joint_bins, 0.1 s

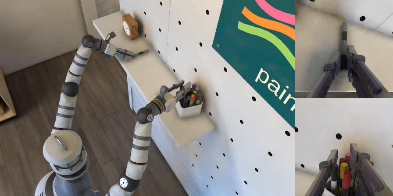R joints 153 1 101 37 69 54 27, 608 -3 1407, 96 26 -6, 27 -96 8, 24. L joints 151 44 106 38 93 90 11, 544 407 1265, 79 -25 -56, 0 -92 40, 12. Torso joints 400. Camera 118 -564 2330, 28 51 -81, 87 -49 0

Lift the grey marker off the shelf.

130 130 130 138 130 133 139 76 127 137 132 146 131 121 131 15 128
